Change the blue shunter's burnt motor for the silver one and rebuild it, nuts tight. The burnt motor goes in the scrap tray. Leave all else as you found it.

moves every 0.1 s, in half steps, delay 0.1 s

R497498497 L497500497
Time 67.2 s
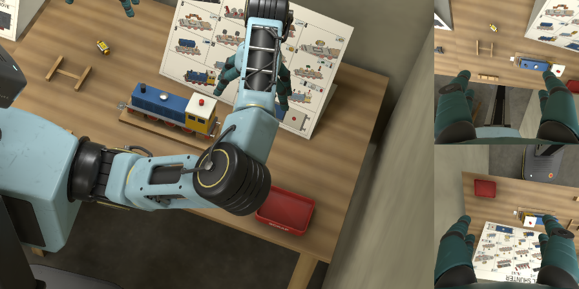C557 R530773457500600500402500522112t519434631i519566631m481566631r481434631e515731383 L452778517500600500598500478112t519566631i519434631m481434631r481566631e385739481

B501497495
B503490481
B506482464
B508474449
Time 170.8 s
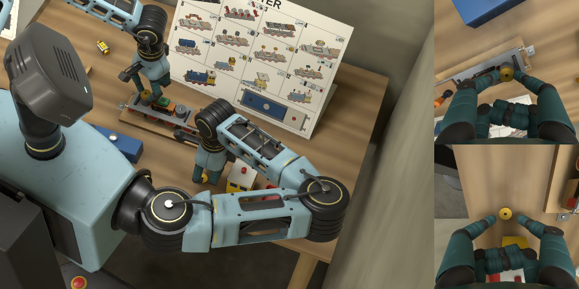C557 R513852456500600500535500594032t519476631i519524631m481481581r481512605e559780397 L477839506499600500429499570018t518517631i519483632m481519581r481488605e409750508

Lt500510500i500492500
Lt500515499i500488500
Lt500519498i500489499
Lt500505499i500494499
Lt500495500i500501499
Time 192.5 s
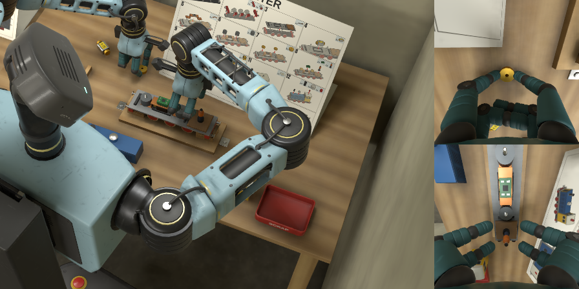C557 R499837493500600500535500594036t519474610i519526611m481526610r481474610e544775431 L465858538500600500465500406018t518518632i519483633m481519581r481488605e396777516

L499498497
hold
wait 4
Lt500511500i500490500
Lt500518499i500488500
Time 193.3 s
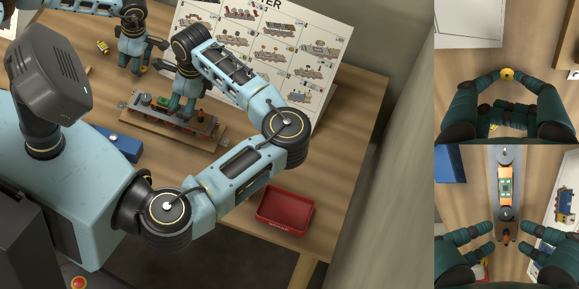C557 R499837493500600500535500594036t519474610i519526611m481526610r481474610e544775431 L465858538500600500465500406020t518519632i519483633m481519581r481488605e396777516

Lt500519498
Lt500506499i500494499
Lt500494500i500501498
Lt500490501i500503499
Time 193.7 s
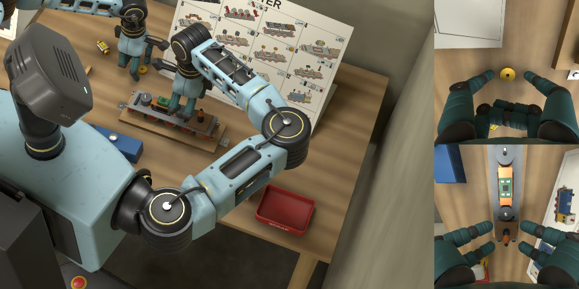C557 R499837493500600500535500594036t519474610i519526611m481526610r481474610e544775431 L465858538500600500465500406043t518532631i519473632m481519581r481488605e396777516

Lt500492500i500503499
hold
hold
R499514497 L499486497
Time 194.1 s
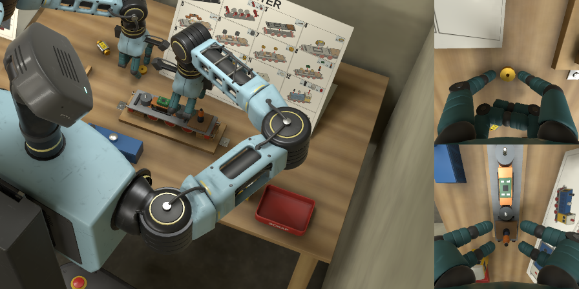C557 R499837493500600500535500594036t519474610i519526611m481526610r481474610e544775431 L465858538500600500465500406033t518525631i519475631m481519581r481488605e396777516

R497530497 L499474497
R497548497 L499466497
R497556497502500501500 L499466497
R499552497 L499476497
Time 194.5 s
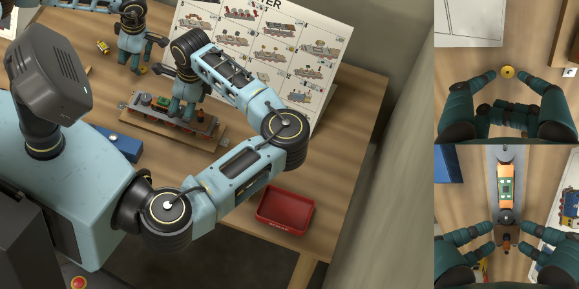C557 R499842493500600500535500594036t519474610i519526611m481526610r481474610e544777431 L465854538500600500465500406033t518525631i519476631m481519581r481488605e395775516

R499544497
Re497508503
R499514497
hold
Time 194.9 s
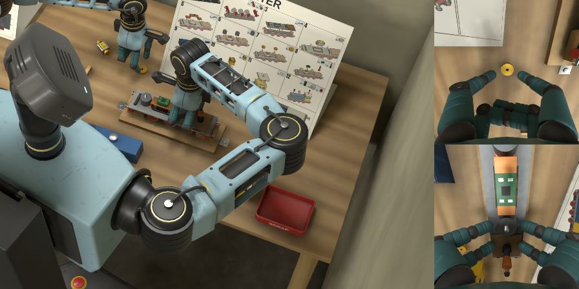C557 R499849493500600500535500594036t519474610i519526611m481526610r481474610e544781431 L465852537500600500465500406033t518525631i519476631m481519581r481488605e395774516

hold
hold
hold
Rt500510499i500490499m500490499r500510499 Lt501508492i500492488m500482522r500513501
Rt500503499i500496499m500496499r500503499 Lt501504482i500496482m500456529r500538506
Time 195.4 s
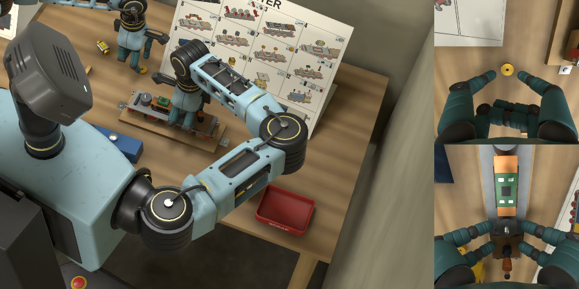C557 R499849492500600500535500594032t519476610i519525611m481524610r481476610e544780431 L465852537500600500465500406035t518526629i519475629m481519581r481490605e395774516

Rt500505496i500491495m500491495r500509495 Lt500502483i500497483m500455529r500536505
Rt500499498i500498497m500498497r500504496 Lt501498487i500502487
Rt500506497i500493495m500492496r500508495 L500498500t500498494
Ri500494497
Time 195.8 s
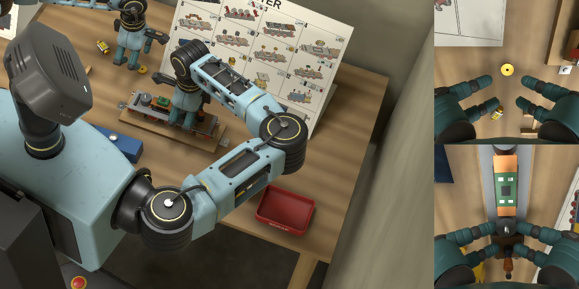C557 R499849493500600500535500594023t519480608i519519608m481517606r481482607e544780431 L465852538500600500465500406037t519527611i519473611m481477610r481524611e395774516

Rt500506498i500494497m500494498r500505498
Rt500506498i500492497m500496499r500504499
Ri500491496m500496499r500504499
Rt500507497i500490495r500504499
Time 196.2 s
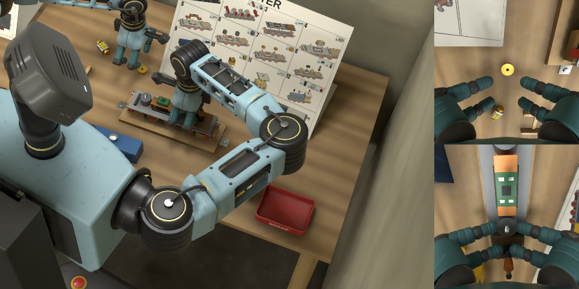C557 R499849492500600500535500594021t519482608i519519608m481511604r481488604e544780431 L465852538500600500465500406035t518526610i519474610m481474610r481526610e395773516

Rt500508496i500489494m500497499r500504499
Rt500507497i500490495r500502500
R498492499t500506497i500491496m500500501r500500501
R500480500t500505498i500492497m500502502r500498502
R500466500i500493497m500503502r500497502 L499494491
